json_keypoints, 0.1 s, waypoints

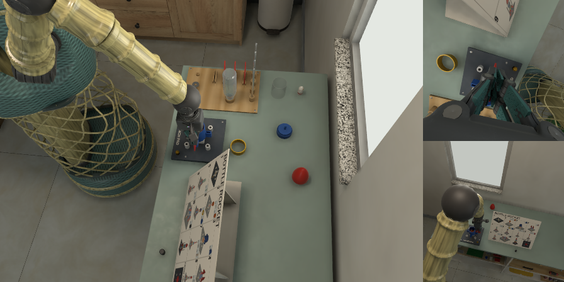R 545 -482 130, -1 0 -100, -96 27 1, 3. Base. Camera 576 -1101 1236, 2 47 -88, 99 -16 -6
{"arm": {"points": [545.8, -482.3, 250.1, 556.0, -484.9, 130.0, 533.9, -478.6, 130.2]}, "base": [0.0, 0.0, 0.000]}

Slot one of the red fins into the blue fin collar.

{"arm": {"points": [544.4, -481.5, 244.7, 554.2, -483.5, 124.7, 535.0, -478.1, 124.7]}, "base": [0.2, 0.0, 0.000]}
